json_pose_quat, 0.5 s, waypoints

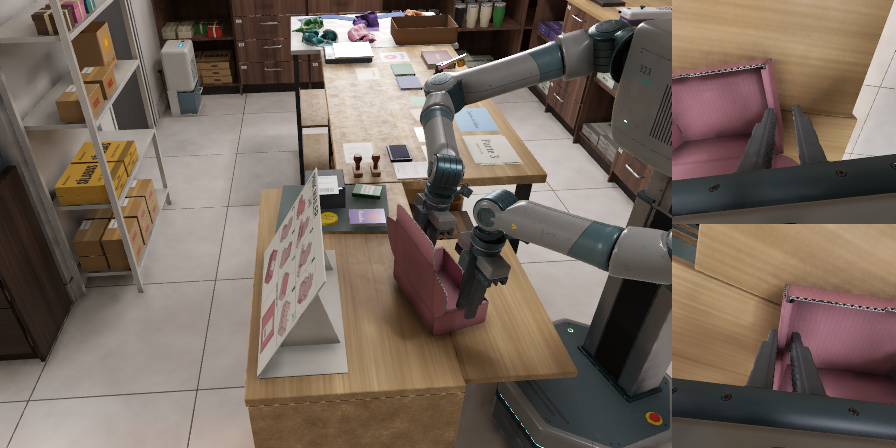R 651 -86 41, 17 2 -98, 1 100 2, 17. L 653 135 78, 11 -2 -99, -1 100 -2, 24. Base. Camera 1201 866 938, -26 -77 -58, -94 33 -1
{"right": {"position": [0.651, -0.086, 0.041], "rotation": [0.087, 0.003, 0.996, 0.008], "gripper": 0.017}, "left": {"position": [0.653, 0.135, 0.078], "rotation": [0.055, -0.003, 0.998, -0.008], "gripper": 0.024}, "base": [0.000, 0.000, 0.000]}

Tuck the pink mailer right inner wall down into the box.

{"right": {"position": [0.652, -0.087, 0.041], "rotation": [0.087, -0.001, 0.996, -0.002], "gripper": 0.007}, "left": {"position": [0.652, 0.136, 0.064], "rotation": [0.053, -0.003, 0.999, 0.000]}}
